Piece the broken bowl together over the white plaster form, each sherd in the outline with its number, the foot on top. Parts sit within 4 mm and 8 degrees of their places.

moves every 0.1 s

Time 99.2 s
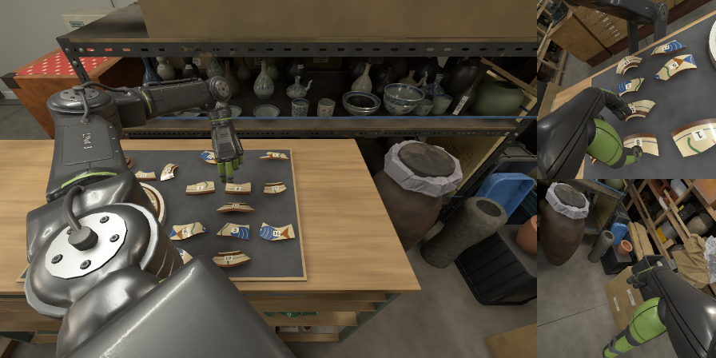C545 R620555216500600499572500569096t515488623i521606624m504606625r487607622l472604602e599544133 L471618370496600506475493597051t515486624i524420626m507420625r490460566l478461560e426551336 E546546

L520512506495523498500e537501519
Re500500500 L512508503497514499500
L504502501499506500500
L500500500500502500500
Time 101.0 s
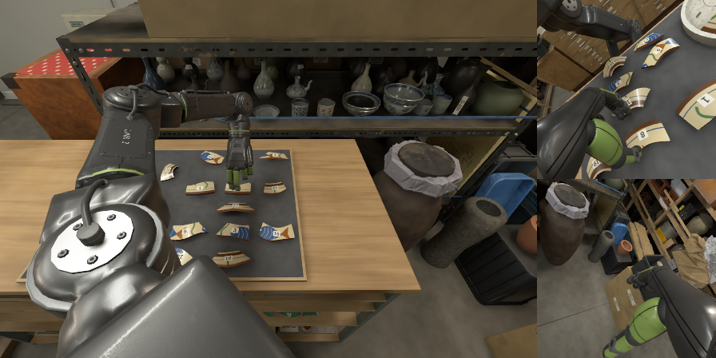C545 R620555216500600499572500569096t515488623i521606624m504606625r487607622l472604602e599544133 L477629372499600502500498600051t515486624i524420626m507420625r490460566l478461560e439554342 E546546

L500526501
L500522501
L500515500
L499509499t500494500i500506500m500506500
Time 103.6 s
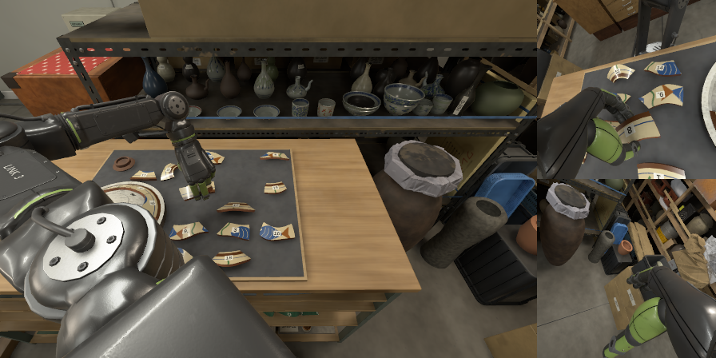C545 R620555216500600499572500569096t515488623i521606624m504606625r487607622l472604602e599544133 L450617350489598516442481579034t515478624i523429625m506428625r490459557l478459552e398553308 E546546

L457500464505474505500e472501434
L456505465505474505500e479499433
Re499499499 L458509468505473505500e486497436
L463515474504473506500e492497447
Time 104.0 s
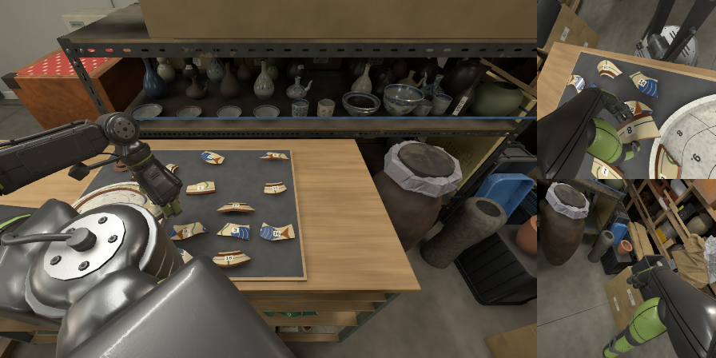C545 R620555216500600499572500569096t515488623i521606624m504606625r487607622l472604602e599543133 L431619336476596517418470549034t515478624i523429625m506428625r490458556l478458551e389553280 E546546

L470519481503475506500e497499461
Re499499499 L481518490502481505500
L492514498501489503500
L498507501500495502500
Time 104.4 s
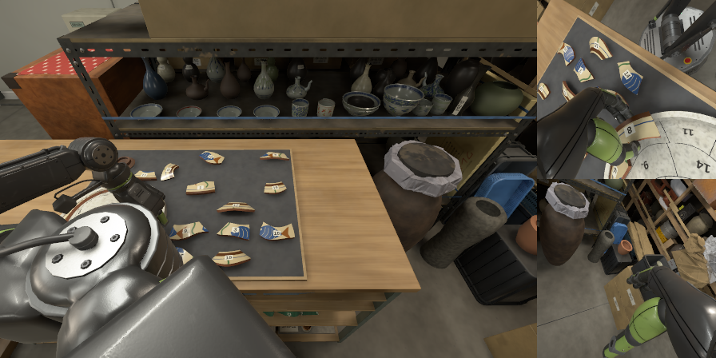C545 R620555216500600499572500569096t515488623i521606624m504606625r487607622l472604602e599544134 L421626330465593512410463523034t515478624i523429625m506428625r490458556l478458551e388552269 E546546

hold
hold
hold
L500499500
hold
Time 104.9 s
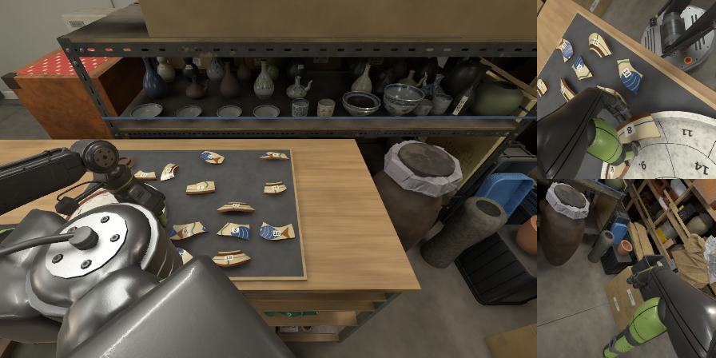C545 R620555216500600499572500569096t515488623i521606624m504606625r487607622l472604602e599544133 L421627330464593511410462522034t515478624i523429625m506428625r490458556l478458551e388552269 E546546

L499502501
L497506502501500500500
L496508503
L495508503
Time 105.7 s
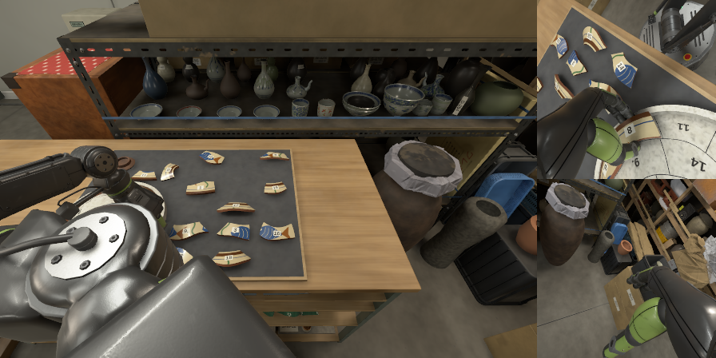C545 R620555216500600499572500569096t515488623i521606624m504606625r487607622l472604602e599544133 L418631331464593512410462522034t515478624i523429625m506428625r490458556l478458551e388553269 E546546

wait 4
L501499501
L502499502
hold
hold
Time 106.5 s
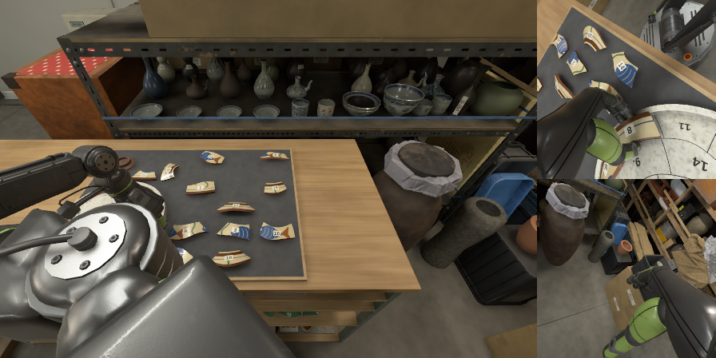C545 R620555216500600499572500569096t515488623i521606624m504606625r487607622l472604602e599544133 L418631332464593512410462522034t515478624i523429625m506428625r490458556l478458551e388553270 E546546

hold
Lt500494499i500503499m500503499
Lt499500500i500501500m500501500
Lt500502500i500498500m500498500
Lt500504500i500496500m500496500
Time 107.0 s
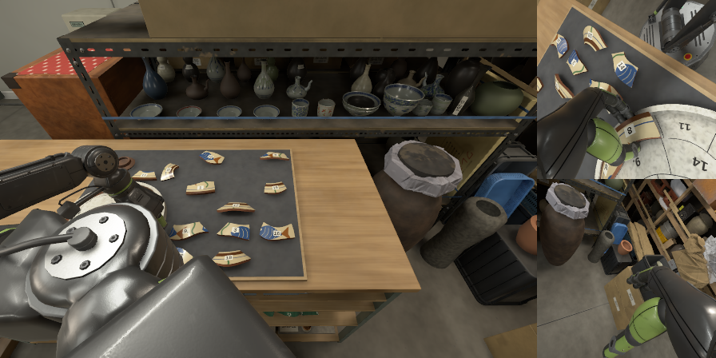C545 R620555216500600499572500569096t515488623i521606624m504606625r487607622l472604602e599544133 L418631332464593512410462522037t514480624i524428625m506427626r490458556l478458551e388553270 E546546

Lt500506500i500492500m500493500r500501502l500501501
Li500494500r501503503l501503503
Lt501503500m500497500r500501506l500501504
Lr500500504l500501503
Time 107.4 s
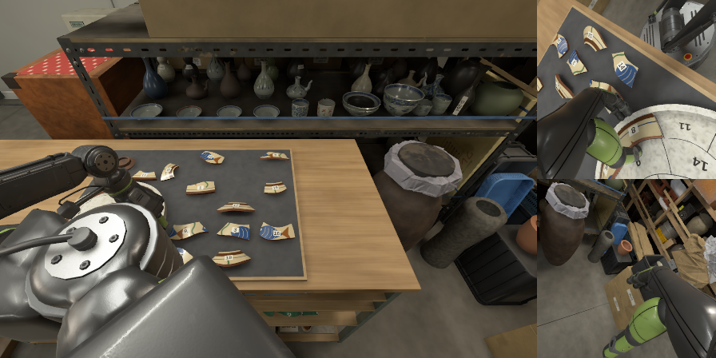C545 R620555216500600499572500569096t515488623i521606624m504606625r487607622l472604602e599544133 L418631332464593513410462522049t515485624i524421625m506421626r490460560l478460554e388553270 E546546

Lr500501503l500499504
L501499500r500500502l501501504
L502497500m501500500r500500502l501501504
L503495499r500500502
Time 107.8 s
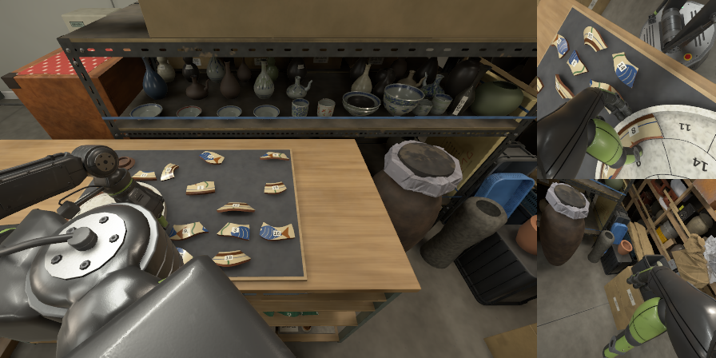C545 R620555216500600499572500569096t515488623i521606624m504606625r487607622l472604602e599544133 L419631332464593513410462522049t515485624i524421625m506421626r490460563l479461558e388553270 E546546

L505492499r500500502
L508488498r500500502
L510486498
L510486498m499500500e500499497
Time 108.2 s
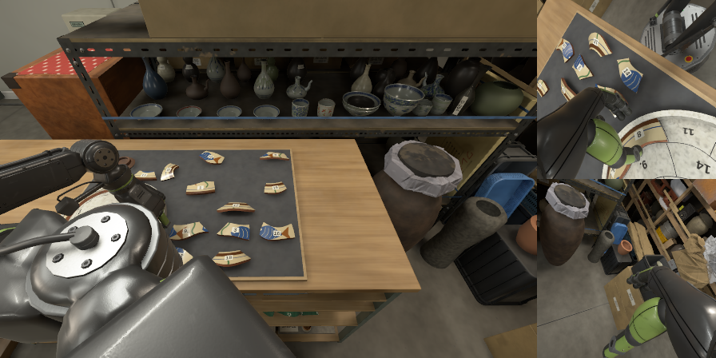C545 R620555216500600499572500569096t515488623i521606624m504606625r487607622l472604602e599544133 L421626331464593513410462522049t515485624i524421625m507421626r490460566l479461560e388552269 E546546

L508488498
hold
hold
L501500501
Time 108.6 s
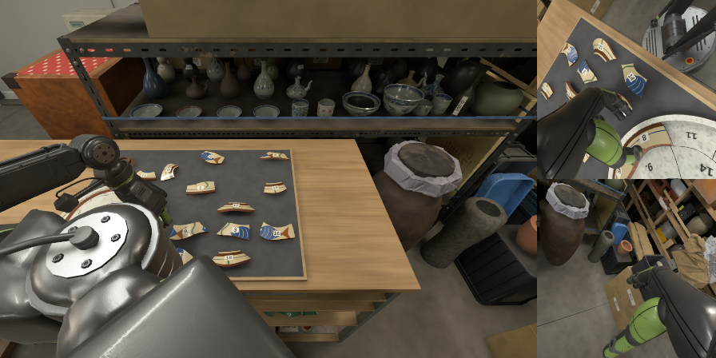C545 R620555216500600499572500569096t515488623i521606624m504606625r487607622l472604602e599543133 L423624330464593513410462522049t515485624i524421625m506421626r490460566l479461560e388552269 E546546

hold
L500496502500498499500t500497500i500502500m500502500
L499490502499495497500t500492499i500504500m500504499r500499498l500500498
L496483509498490492500t500497500i500501500m500502500r500499500l500499500
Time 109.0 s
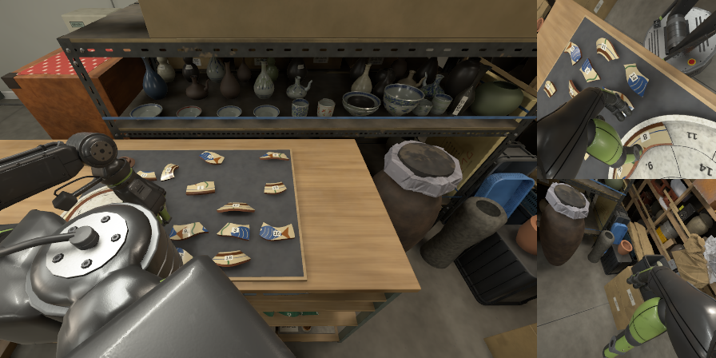C545 R620555216500600499572500569096t515488623i521606624m504606625r487607622l472604602e599543133 L423622330466593511409464519045t515482624i524423625m506423625r490460565l479461559e388552268 E546546

L490477521498484486500t500501500i500501500r500500501l500500501
L483478535498479482500l500500501
L478486547499478481500e501518521
Re501501501 L475495553501478482500e503521528
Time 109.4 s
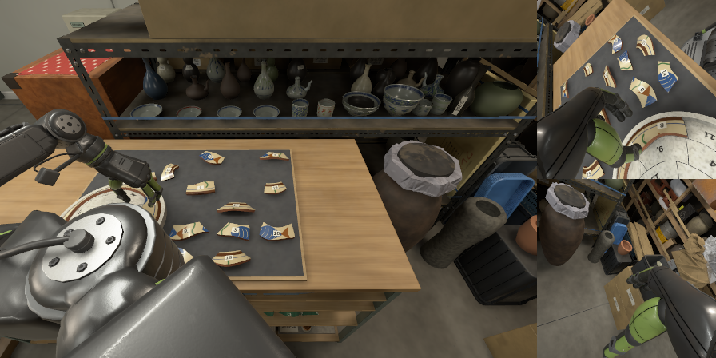C545 R620555216500600500572500569096t515488623i521606624m504606625r487607622l472604602e599544134 L417614344488599502401488493045t515483624i524424625m506424625r490460566l478461560e388556273 E546546

L475502555502478482500e505521530
L476508554504478482500e507522531
L478513553506478483500e510526529
L481516548507478484500e511526526
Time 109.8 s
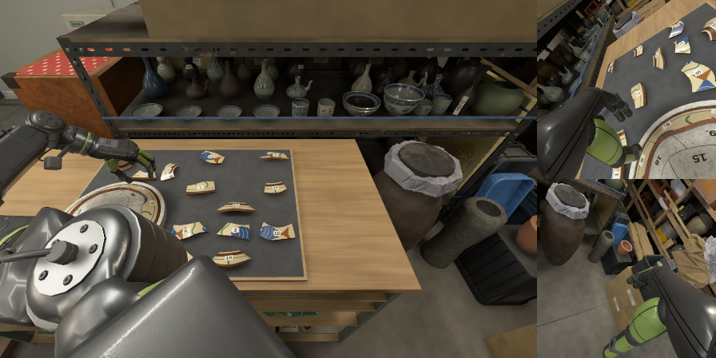C545 R620555216500600499572500569096t515488623i521606624m504606625r487607622l472604602e599543133 L408617367514599507409515461045t515483624i524424625m506424625r490460566l478461560e391566285 E546546

L486518542508478484500
L491517533508480487500
L496514521506486492500
L499508511504493496500
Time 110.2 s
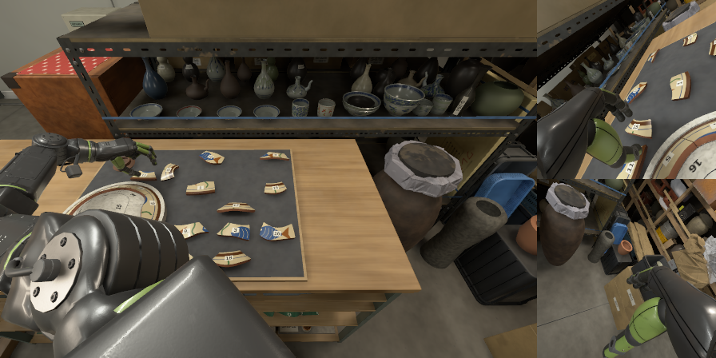C545 R620555216500600499572500569096t515488623i521606624m504606625r487607622l472604602e599543133 L404623382529593522428537441045t515483624i524424625m506424625r490460566l478461560e396576291 E546546

L500503504502497499500
hold
hold
hold
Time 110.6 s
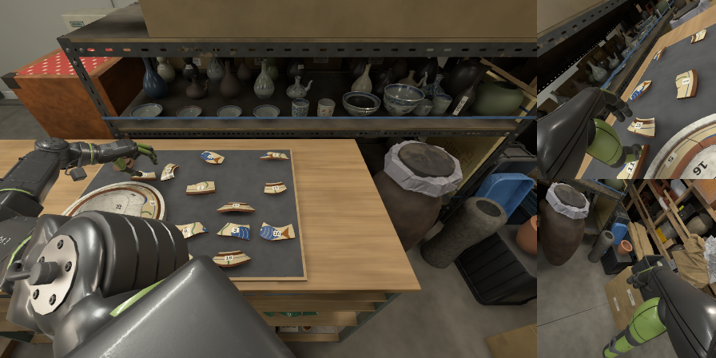C545 R620555216500600499572500569096t515488623i521606624m504606625r487607622l472604602e599543133 L403624383530592524430538440045t515483624i524424625m506424625r490460566l478461560e396577291 E546546

L504506501
L506513503
L507518505
L508519506500500501500
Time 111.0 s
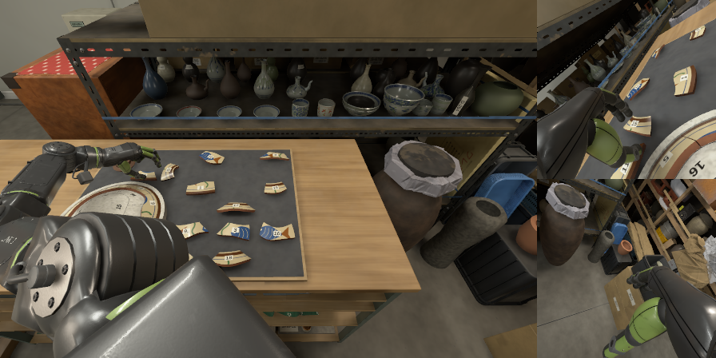C545 R620555216500600499572500569096t515488623i521606624m504606625r487607622l472604602e599543133 L405629384530592524430538440045t515483624i524424625m506424625r490460566l478461560e398580293 E546546

L507517505
L505513504
L503508502
L503504501
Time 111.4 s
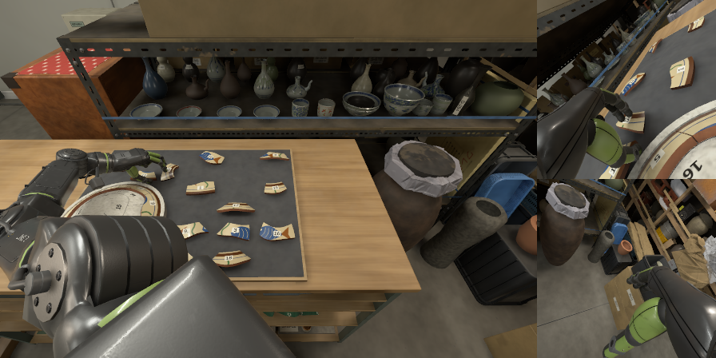C545 R620555216500600499572500569096t515488623i521606624m504606625r487607622l472604602e599543133 L407636386529593524429538440045t515483624i524424625m506424625r490460566l478461560e400583295 E546546

L502501502
L500500504
L500499508
L500499509
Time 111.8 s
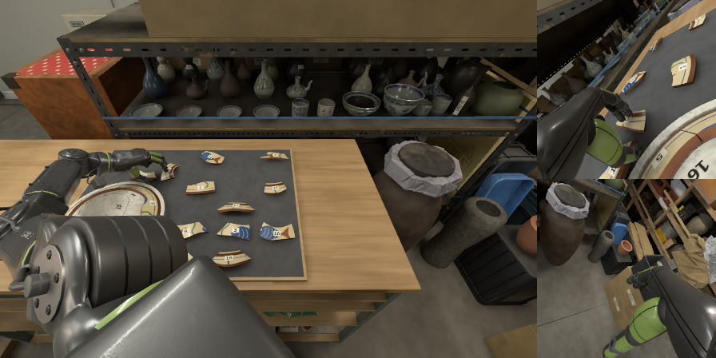C545 R620555216500600499572500569096t515488623i521606624m504606625r487607622l472604602e599543133 L407636387529593524429538440045t515483624i524424625m506424625r490460566l478461560e401583298 E546546

L500499508
L499499506
L499496502t499500500
L499493498
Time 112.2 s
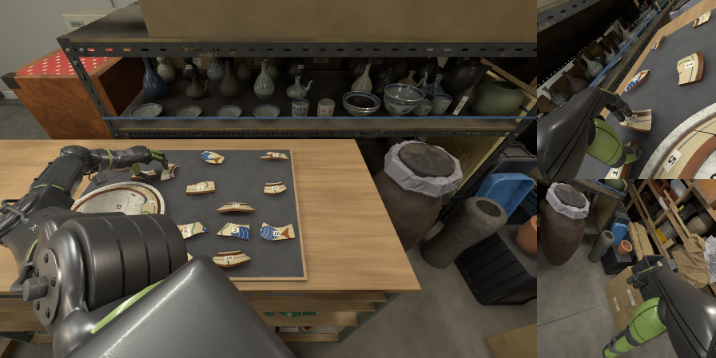C545 R620555216500600499572500569096t515488623i521606624m504606625r487607622l472604602e599543133 L406636390529593524429538440045t516483624i524424625m506424625r490460566l478461560e402582301 E546546

L498487495
L496482493
L495480493
L496482494
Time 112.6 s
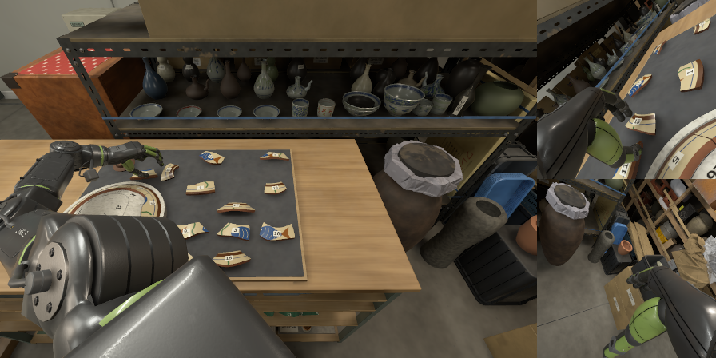C545 R620555216500600499572500569096t515488623i521606624m504606625r487607622l472604602e599543133 L404629387529593525430538440045t515483624i524424625m506424625r490460566l478461560e400580297 E546546

L499489496
hold
L501499500
hold
L501498501500499501500t500504500i500496500m500496500
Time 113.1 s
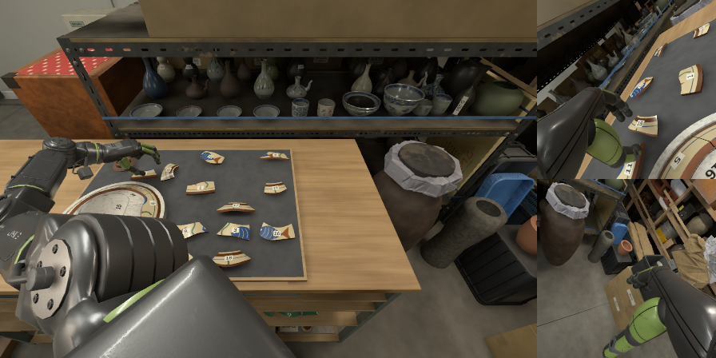C545 R620555216500600499572500569096t515488623i521606624m504606625r487607622l472604602e599543133 L404627386529593524430538440045t515483624i524424625m506424625r490460566l478461560e398579295 E546546

L501497500499496502500e495495492
L500495500497491503500t500503500
L499492501494483505500
L497489504492476507500
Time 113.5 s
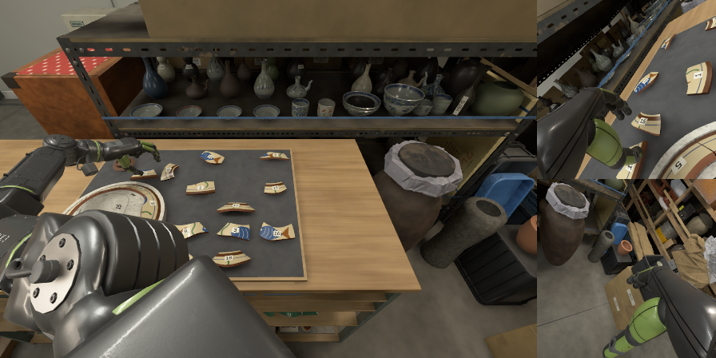C545 R620555216500600499572500569096t515488623i521606624m504606625r487607622l472604602e599543133 L403625387521595523437531429052t515487624i524420625m506420626r490460566l478461560e395575290 E546546

L493488505490472507500
L491488507489471505500
L489491509488471504500
L488494510488472503500e503445522
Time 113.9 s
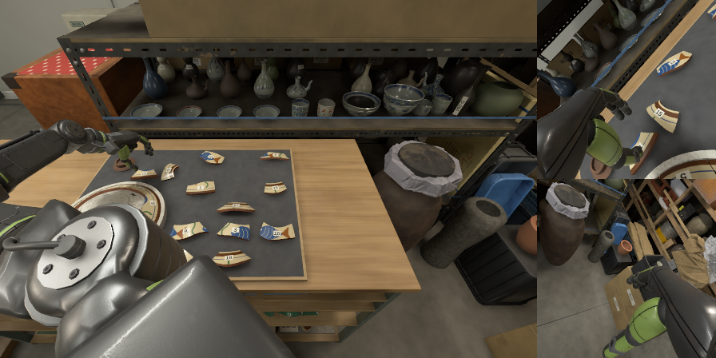C545 R620555216500600499572500569096t515488623i521606624m504606625r487607622l472604602e599543133 L398621389505599513470514406052t515487624i524420625m506420626r490460566l478461560e391557289 E546546

L489497509488471502500e509448528
L490500507488472501500e512462529
Re500500500 L493501505491479500500e511478523
L495501503494487499500
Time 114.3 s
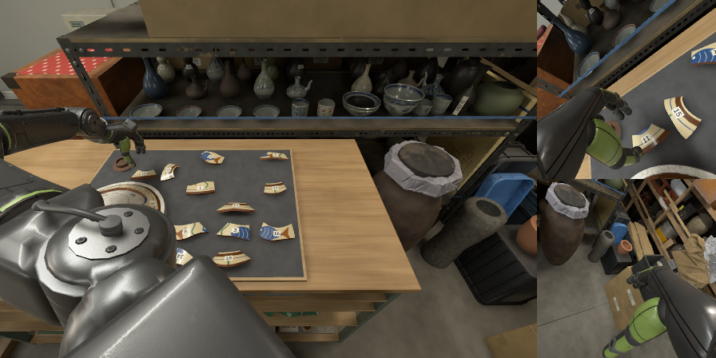C545 R620555216500600499572500569096t515488623i521606624m504606625r487607622l472604602e599543133 L393621391501600498506498400052t515487624i524420625m506420626r490460566l478461560e395540300 E546546

L498500501497493500500
hold
hold
hold
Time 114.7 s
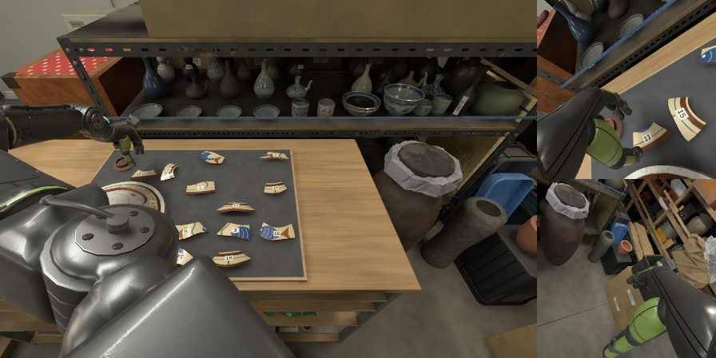C545 R620555216500600499572500569096t515488623i521606624m504606625r487607622l472604602e599544133 L393621392501600495513495401052t515487624i524420625m506420626r490460566l478461560e396539302 E546546

hold
hold
L501499499
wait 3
L501506499
L500515499
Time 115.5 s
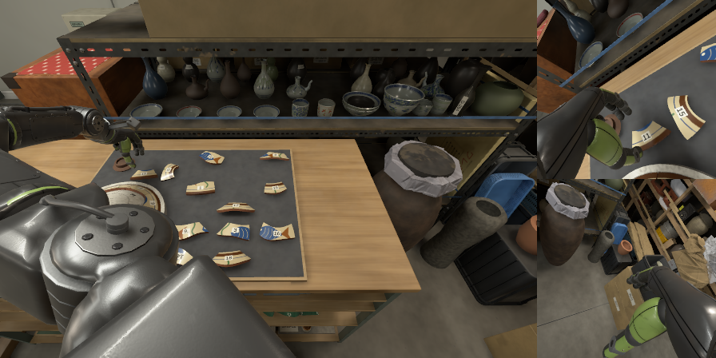C545 R620555216500600499572500569096t515488623i521606624m504606625r487607622l472604602e599544133 L392624391501600495513495401052t515487624i524420625m506420626r490460566l478461560e396539302 E546546

L501523499
L501527498
L501526498
L501522499500499499500
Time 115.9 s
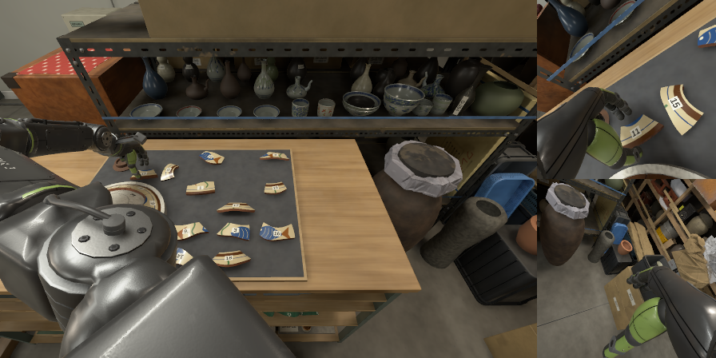C545 R620555216500600499572500569096t515488623i521606624m504606625r487607622l472604602e599544133 L392635390501600495513495401052t515487624i524420625m506420626r490460566l478461560e397543305 E546546

L501515499
L501510499500500500500t500493500i500506500m500506500
L501504499t500497500i500501500m500501500
L501502499t500493499i500503499m500503499r500500498l501500499
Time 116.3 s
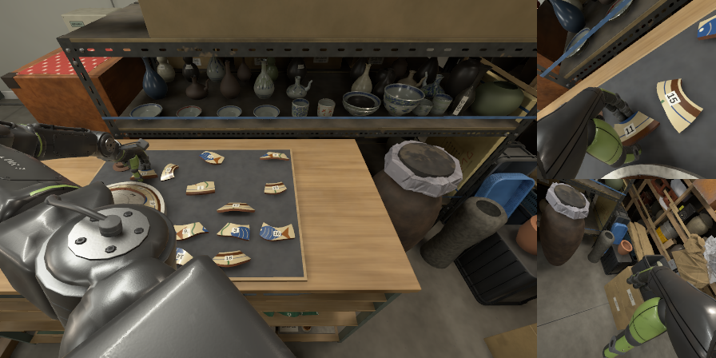C545 R620555216500600499572500569096t515488623i521606624m504606625r487607622l472604602e599544133 L392639390502600495513495401045t515483624i524423625m506422625r490460566l478461560e398545307 E546546

Lt500496500i500505500m500505500r500500499l501500500
Li500505500m500505500r499500500
Lt500497500i500504500r500500501
Lt500501500i500499500m500505500
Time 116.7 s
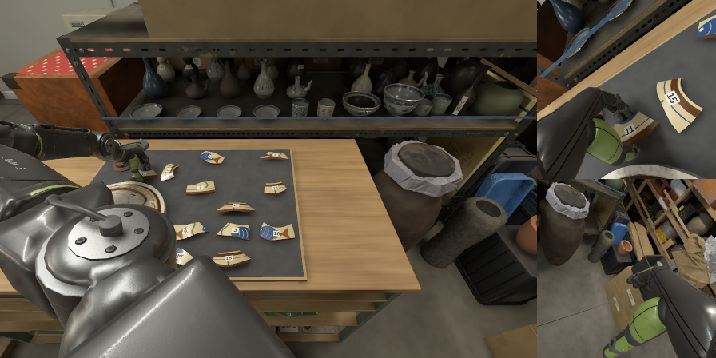C545 R620555216500600499572500569096t515488623i521606624m504606625r487607622l472604602e599544133 L392639390502600496513495401039t515480624i524427625m506425625r490460566l479461560e398545307 E546546

hold
Lm500505500
L501499499t500496500i500502500m500501500
L501496499t501490499i500505500m500502499r500500498l500500498
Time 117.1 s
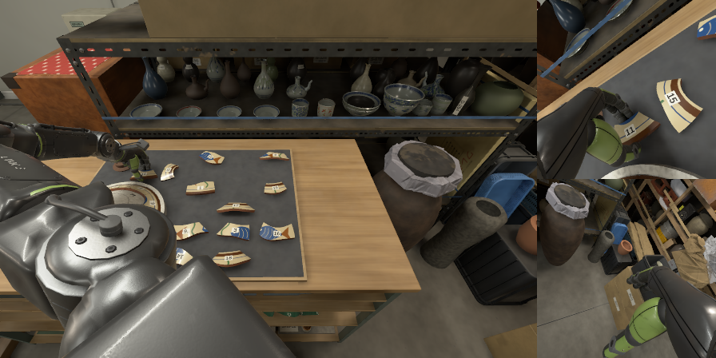C545 R620555216500600499572500569096t515488623i521606624m504606625r487607622l472604602e599544133 L392639390502600495513495401039t515480624i524426625m506427626r490460566l479461560e398545307 E546546

L501491500t501487498i499506499m500504498r500500497l500500497
L501484500m500505498r500500497
L501478500t500489498i499507499m500507498r500500497l501500497
L500470499r500500497
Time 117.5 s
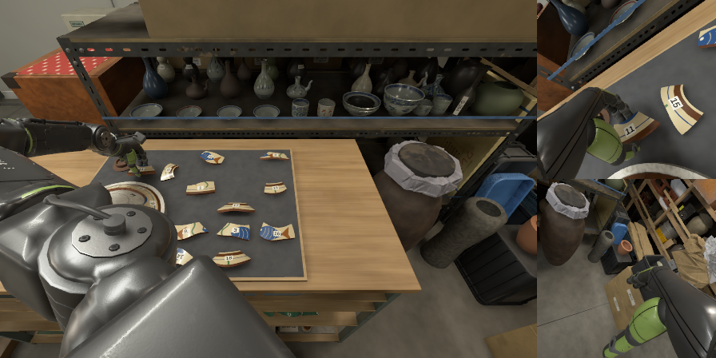C545 R620555216500600499572500569096t515488623i521606624m504606625r487607622l472604602e599544133 L392632390502600495513495401036t515478624i523427625m506427625r490460562l479461556e397543305 E546546

L501464500r500500497l501499498
L501461499i500506499r500500497l500500498
L501463500
L501472500m500506499r500499497l500500498
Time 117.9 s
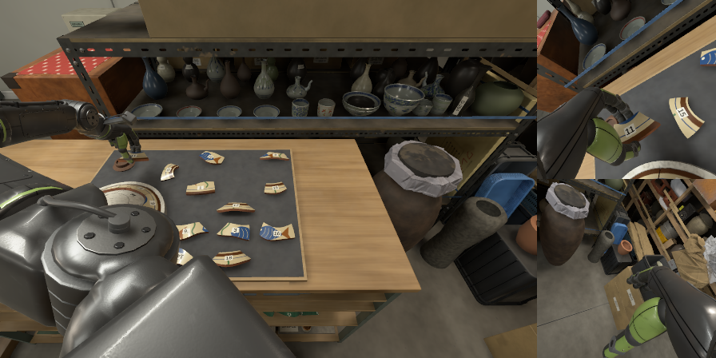C545 R620555216500600499572500569096t515488623i521606624m504606625r487607622l472604602e599544133 L392617390502600495513495401036t515479624i524428626m506427625r491460559l479461554e395537299 E546546

L501482500
L501491500
Lr499499499l500499499
hold
hold
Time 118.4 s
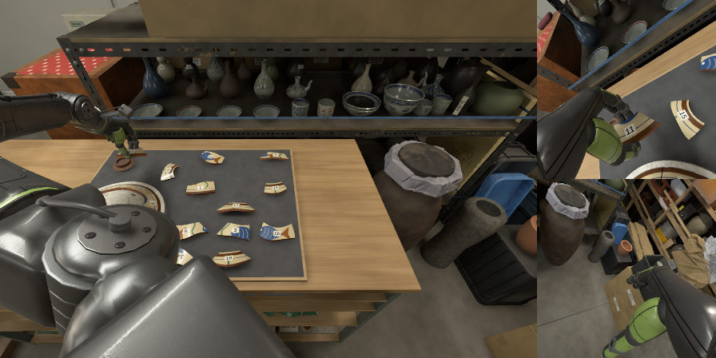C545 R620555216500600499572500569096t515488623i521606624m504606625r487607622l472604602e599544133 L392614390502600495513495401036t515479624i524428626m506427626r490459557l478459552e395536298 E546546

Lr500499499l500499499
hold
B500499505
B501497513
B502494523
B503492532
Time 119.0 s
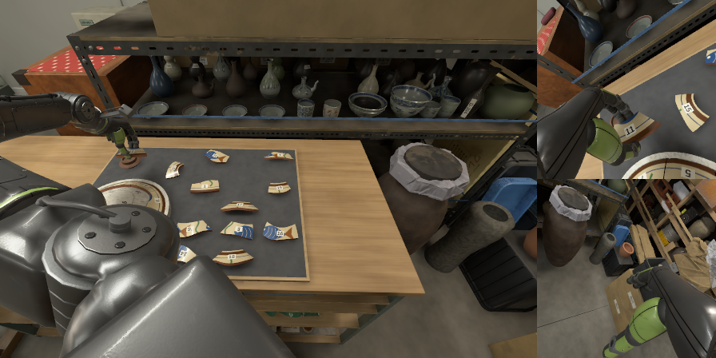C545 R620554216500600499572500569096t515488623i521606624m504606625r487607622l472604602e600543133 L393614390502600495513495401036t515479624i524428626m506427626r490458556l478459551e396536298 E546546

B504490541
B504488549
B505486557
B506484563
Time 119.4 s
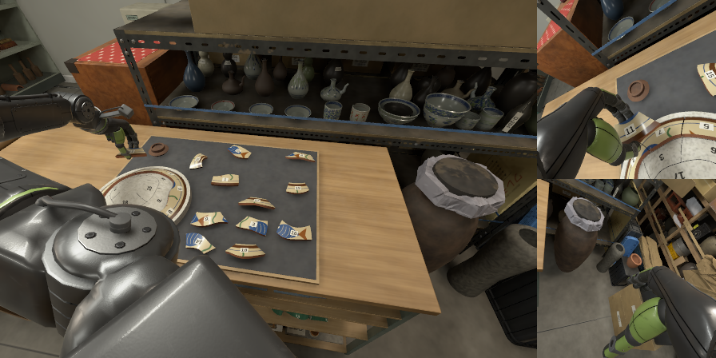C545 R620555216500600499572500569096t515488623i521606624m504606625r487607622l472604602e599543133 L392614390502600495513495401036t515479624i524428626m506427626r490458556l478459551e395536298 E546546

B506483568
B506482573
B507481578
B508480580
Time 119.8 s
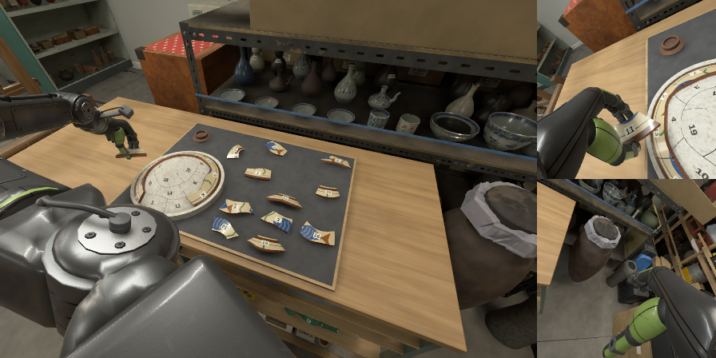C545 R620555216500600499572500569096t515488623i521606624m504606625r487607622l472604602e599544133 L392614390502600495513495401036t515479624i524428626m506427626r490458556l478459551e395536298 E546546

B508480582
B508480581
B508480581
B508481580
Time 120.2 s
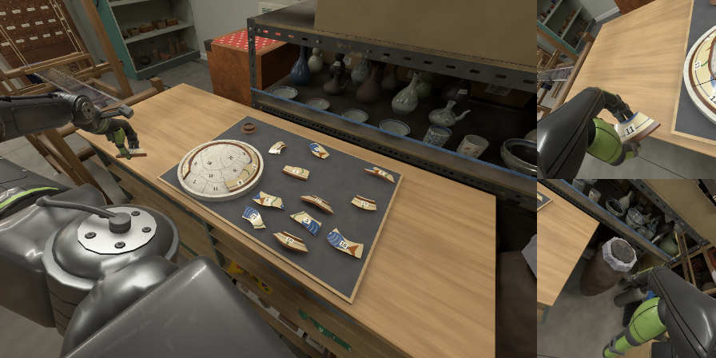C545 R620555216500600499572500569096t515488623i521606624m504606625r487607622l472604602e599544133 L392614390502600495513495401036t515479624i524428626m506427626r490458556l478459551e395536298 E546546

B507482577
Lt502488498r500499500 B506482572
B506483568
B506485562
